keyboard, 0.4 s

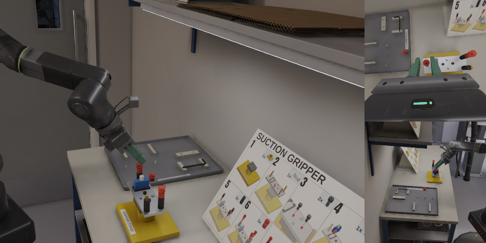R -93 477 886, 55 79 25, 40 1 -92, 26. Base. Camera 644, 2 38 92, 100 -6 0

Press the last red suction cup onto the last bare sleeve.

> d14 f6 w73 q1 z7
